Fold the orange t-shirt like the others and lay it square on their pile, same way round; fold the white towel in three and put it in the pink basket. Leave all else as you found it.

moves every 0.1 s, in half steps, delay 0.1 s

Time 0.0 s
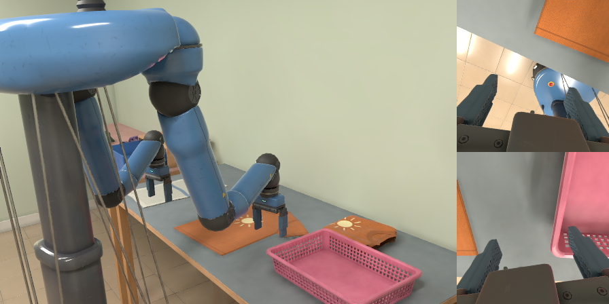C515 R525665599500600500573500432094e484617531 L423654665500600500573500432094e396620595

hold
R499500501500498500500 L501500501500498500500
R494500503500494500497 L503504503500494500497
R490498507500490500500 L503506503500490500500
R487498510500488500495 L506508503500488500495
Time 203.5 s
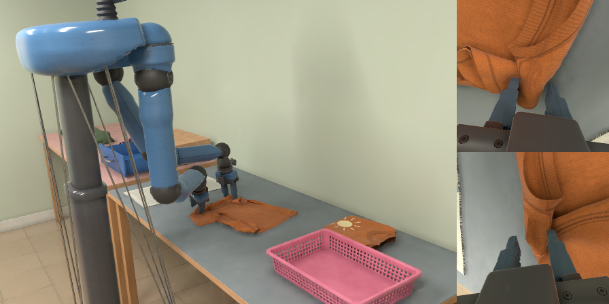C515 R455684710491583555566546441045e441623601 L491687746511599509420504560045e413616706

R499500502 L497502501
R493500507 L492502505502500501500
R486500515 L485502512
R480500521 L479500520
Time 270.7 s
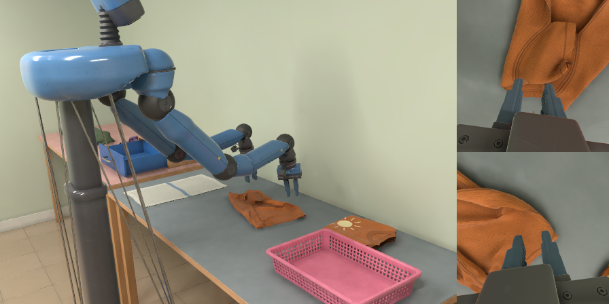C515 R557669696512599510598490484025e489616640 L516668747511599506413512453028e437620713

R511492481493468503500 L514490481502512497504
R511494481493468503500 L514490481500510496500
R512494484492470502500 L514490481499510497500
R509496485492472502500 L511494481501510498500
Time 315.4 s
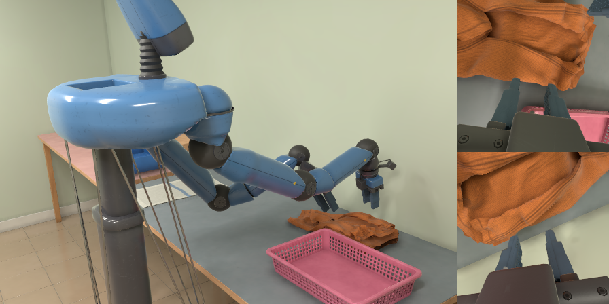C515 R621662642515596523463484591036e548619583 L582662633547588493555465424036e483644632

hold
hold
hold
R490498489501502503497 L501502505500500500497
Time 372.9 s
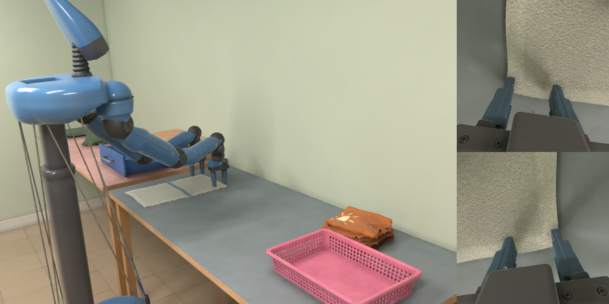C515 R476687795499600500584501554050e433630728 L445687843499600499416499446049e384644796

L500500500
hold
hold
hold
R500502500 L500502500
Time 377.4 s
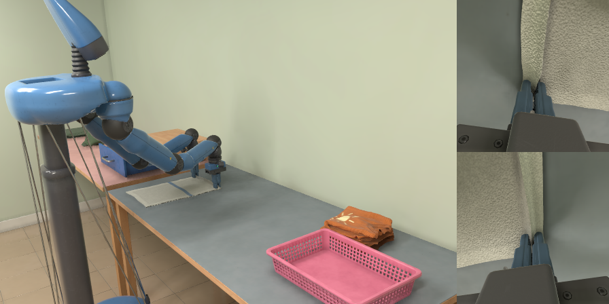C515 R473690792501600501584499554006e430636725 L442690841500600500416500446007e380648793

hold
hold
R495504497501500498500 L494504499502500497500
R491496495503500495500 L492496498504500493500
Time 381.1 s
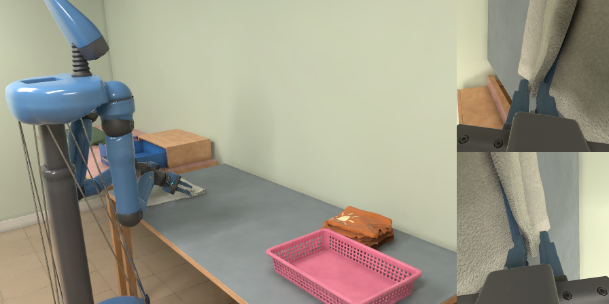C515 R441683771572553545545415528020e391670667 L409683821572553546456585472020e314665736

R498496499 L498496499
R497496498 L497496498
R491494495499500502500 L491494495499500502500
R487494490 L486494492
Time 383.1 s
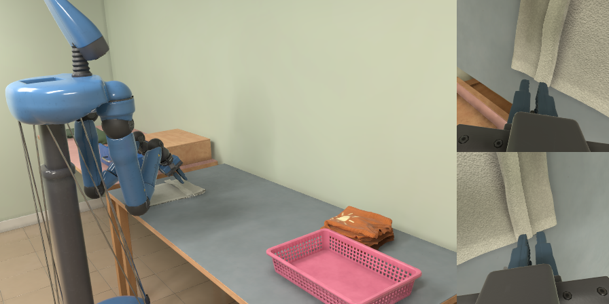C515 R436671771545584529571446545012e396667688 L406671817545584529430554454012e331669755

hold
hold
hold
hold
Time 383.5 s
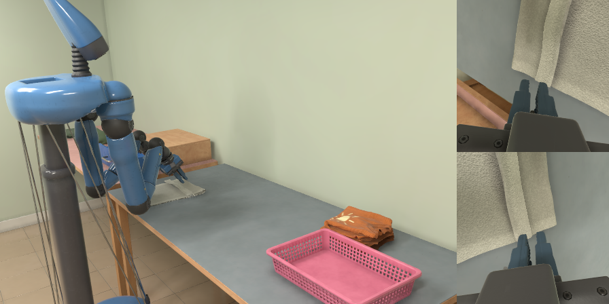C515 R436671771545585529571447546012e396666690 L406671817545585529429553454012e333670757

hold
L500500500
R500500500 L500500500
hold
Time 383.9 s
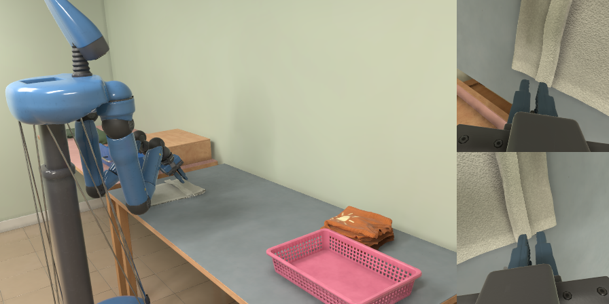C515 R436671771545585529571447546012e396666690 L407671817545585529429553454012e333670757

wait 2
L500500500
Re499494497 Le496494495
hold
Re498486492 Le491484492
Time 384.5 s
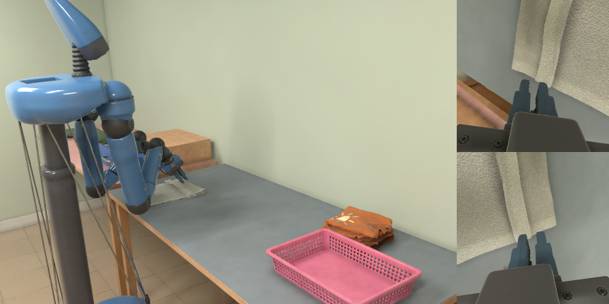C515 R436671772545585529571447546012e396665689 L407671817545585529429553454012e333669756

R500502500e498482487 L500502500e488478488
Re497478486 Le487474487
Re497478486 Le487474487
Re498474485 Le487470487
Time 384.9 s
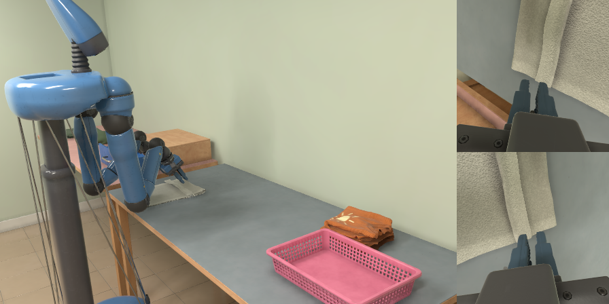C515 R436672772545585529571447546012e395661687 L407672817545585529429553454012e330663754

Re496470484 Le485466486
Re496468484 Le483462485
Re496464484 Le485460486
Re496464484 Le485458486
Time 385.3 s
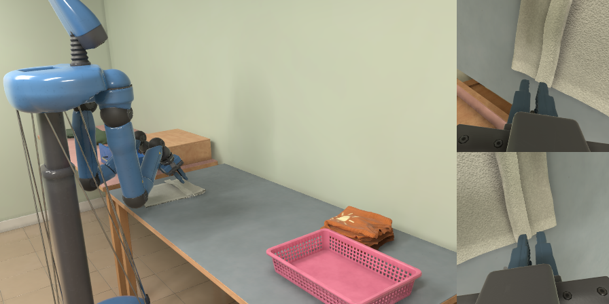C515 R436672772545585528571447546012e395654683 L407672817545585529429553454012e327655751

Re496462484 Le487458487
Re498462485 Le488458488
Re497462486 Le487458490
Re498462487 Le489458491
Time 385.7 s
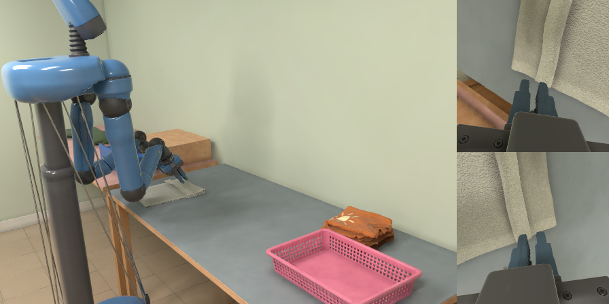C515 R436672772545585529571447546012e394648681 L407672817545585529429553454012e325648749

Re497462489 Le491458492
Re499462490 Le492458493
Re498462492 Le492458493
Re498460492 Le494458494
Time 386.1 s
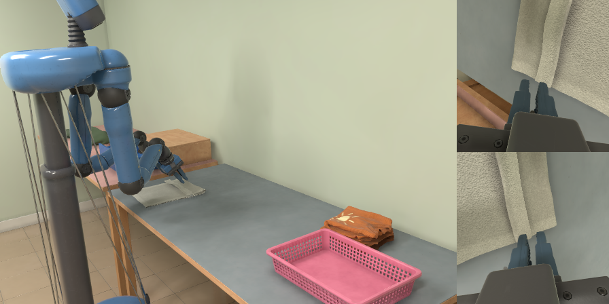C515 R436672772545585529571447546012e394637678 L407672817545585529429553454012e322637747

Re500460493 Le496458495
Re499460495 Le495458497
Re499460495 Le497458498
Re499460497 Le497458498
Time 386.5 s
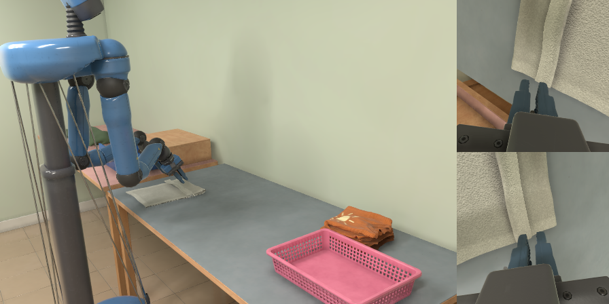C515 R436672772545585528571447546012e393628677 L407672817545585529429553454012e322628746

Re499460497 L500498500e498460499
Re500466500 Le500466500
Re500472500 Le500472500
Re500478500 Le500478500
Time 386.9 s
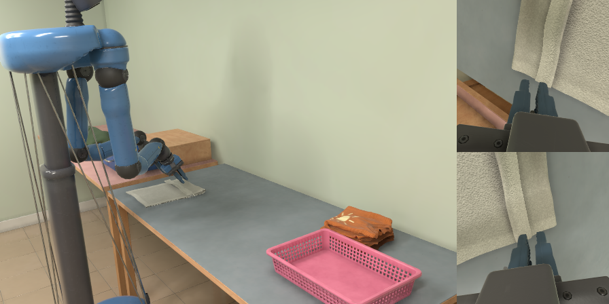C515 R436672772545585528571447546012e393621676 L407672817545585529429553454012e321620746

R500496500
Re500488500 Le500488500
hold
hold
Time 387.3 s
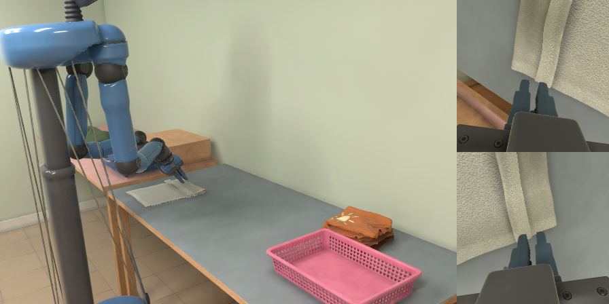C515 R436672772545585529571447546012e393619676 L407672817545585529429553454012e321618746

hold
hold
hold
R502500504498500503500 L504498500498500503500
R508500510495500509500 L513500501495500509500
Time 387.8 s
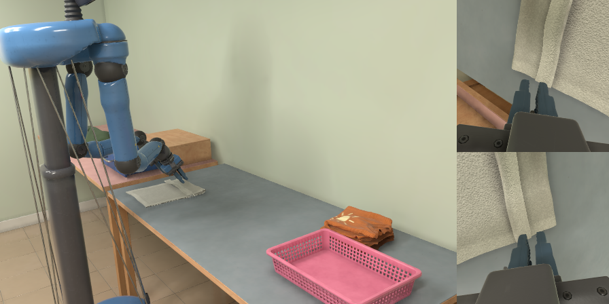C515 R436672772545585528571447546012e394618677 L407672817545585529429553454012e322617747

R514502515492500514500 L521502504492500514500
R516508519489500519500 L526506507489500519500
R522512522487500522500 L531510507487502522500
R523514523484500526500 L534514506484502526500
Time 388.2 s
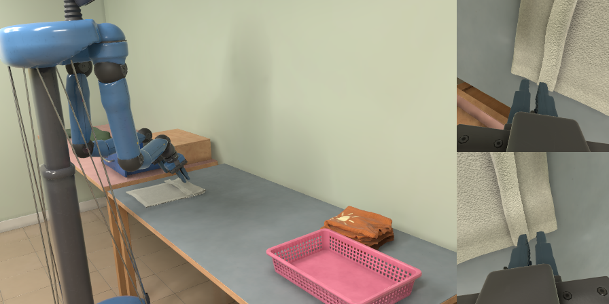C515 R439673775535591522577459549012e398616687 L411673818535591522424541450012e331619755

R522516522483500527500 L532516505483500527500
R518518520483500527500 L529518506483500525500
R516520519484500523500 L526522507484500523500
R516524519485500521500 L525524506485500524500
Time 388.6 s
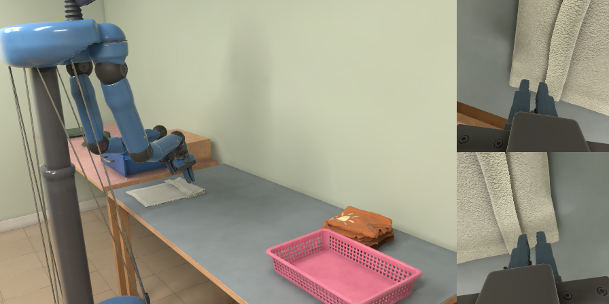C515 R444677780516598510583481553012e406610702 L418677819516598510417519447012e346617767

R516530517487500522500 L522528506487500522500
R515534514489500519500 L522534506489500519500
R510534511491500515500 L514534504491500515500
R504530505493500512500 L508528502493500512500
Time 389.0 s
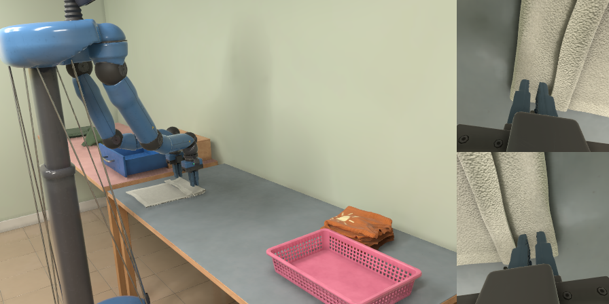C515 R447684784501600501584499554012e415600716 L423684821500600501416501446012e359613775

R500522500496500507500 L502522501496500507500
R499516497 L500516500
R499512497 L498512499
R498508499 L500508500
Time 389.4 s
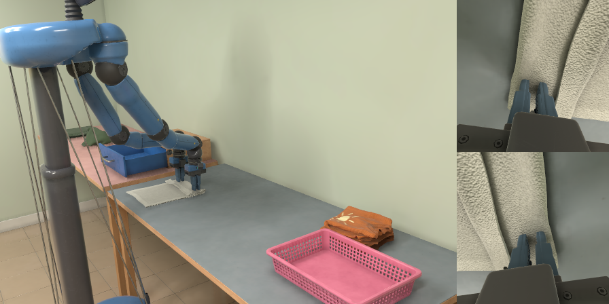C515 R447689784496600498584504554012e418595721 L424689821496600498416495446012e363611777

hold
hold
R499506497
hold
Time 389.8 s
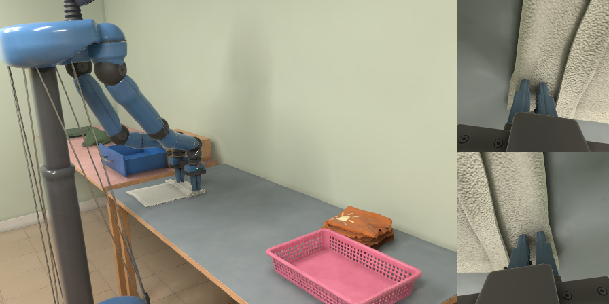C515 R447689784496600498584504554012e418595721 L424689821496600498416496446012e363611777

hold
R502500501 L502500501
hold
R500502500
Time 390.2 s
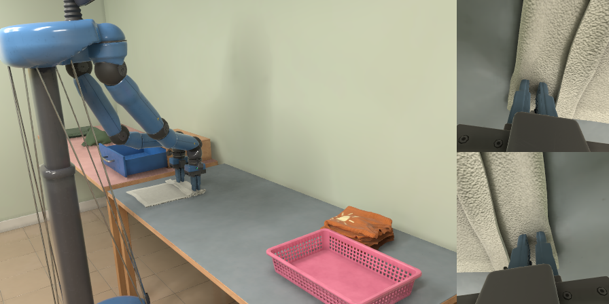C515 R448689784496600498584504554012e418595721 L424689821496600498416496446012e363611777

L500502500
hold
R500500500 L500500500
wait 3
R500500500 L500500500
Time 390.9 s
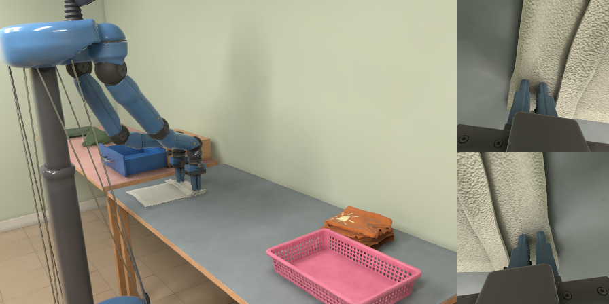C515 R448689784496600498584504554012e418595721 L424689821496600498416496446012e363611777

hold
hold
hold
R500500500500500500507 L500500500500500500507
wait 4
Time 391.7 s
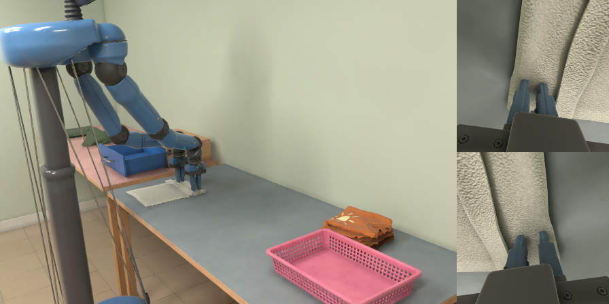C515 R447689784496600498584504554019e418595721 L424689821496600498416496446019e362611777

hold
R500502500500500500508 L500502500500500500508
R498504496 L498504499
R494506494500500500508 L496506495500500500508
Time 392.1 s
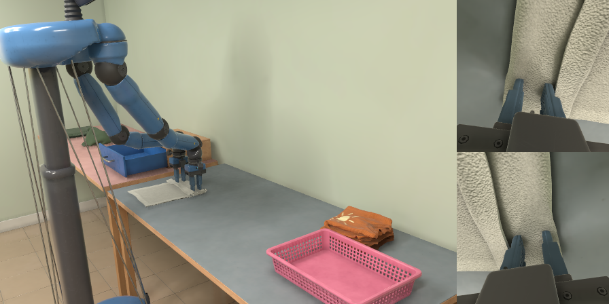C515 R447689784496600498584504554027e418595721 L424689821496600498416496446027e362611777

R492508490 L492506493
R492506490499500502507 L491504495500500500507
R491506492 L490504494
R492506493499500502508 L491504495499500502508
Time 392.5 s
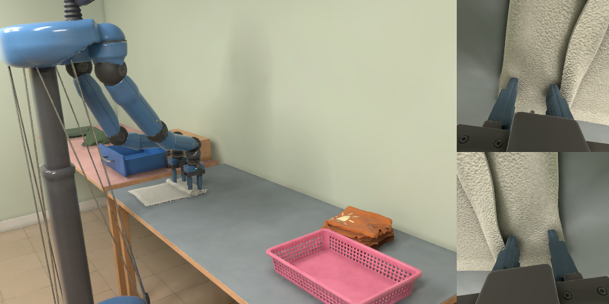C515 R446689783496600498584504554042e417597719 L422689820497600499416497446041e361612776

R491506492 L491504495
R492506493500500500508 L493504496500500500508
R491504492 L491504495
R491504492497500501508 L491504495499500502507
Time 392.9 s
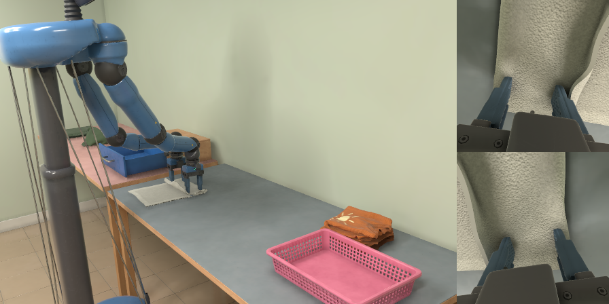C515 R444689782497600499584503554057e415600716 L421689819497600499416497446057e359613775

R490506494 L491504495
R491506495499500502507 L491504495499500502508
R491504492 L491504495
R491504492499500502508 L491504495499500502507
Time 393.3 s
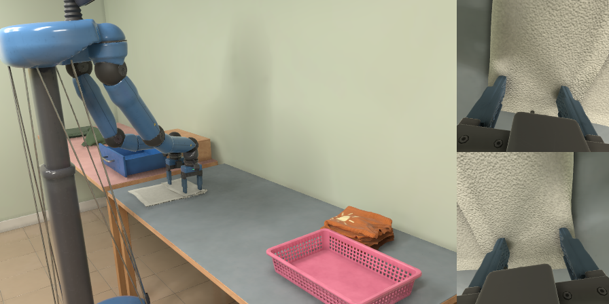C515 R443689781497600499584504554071e414601715 L419689818497600499416496446072e358614774

R490506494 L490504494
R491506495499500502507 L491504495499500502508
R491504492 L491504495
R492504493499500502508 L491504495499500502508
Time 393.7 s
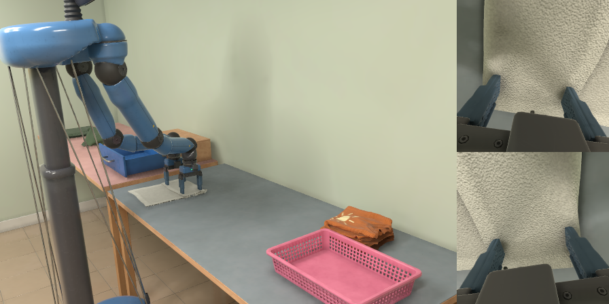C515 R441689780497600499584504554086e412603712 L418689816497600499416496446086e356614773

R491504492 L490504494
R492504493 L491504495
R491504495 L491504495
R490504494 L490502494
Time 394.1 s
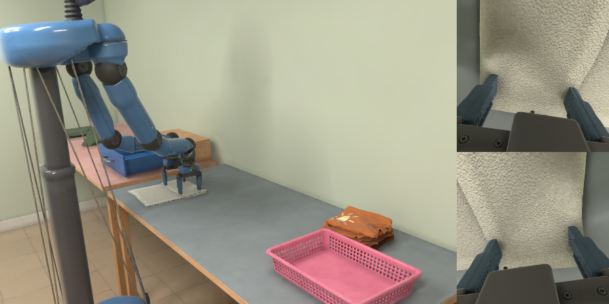C515 R440689779497600499584504554094e411604711 L416689816497600499416496446094e354615771

L491502495
R494504494
hold
hold
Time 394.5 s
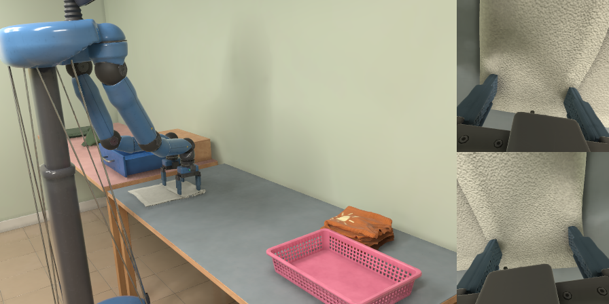C515 R439689779497600499584503554094e411605710 L415689815496600499416496446094e353615771

R498500499 L498500499
R497496498497500501500 L496496500
R495492497 L496490500498498499500
R495486497497500501495 L495484497498498499495
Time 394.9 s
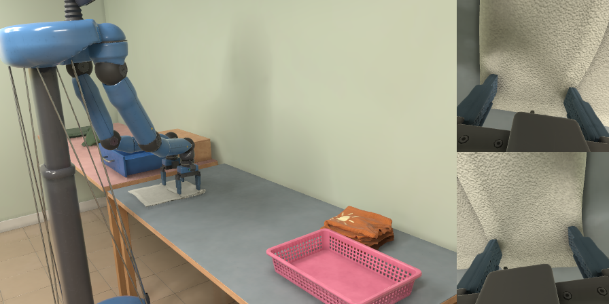C515 R439688778497600498584504554094e410605710 L415688815496600498416496446094e353615771

R491480495498500499496 L491480495500500500496
R486476489500500500489 L484478492501500498489
R475474480501500498500 L471474487
R463472473501500498487 L455472482501500498487
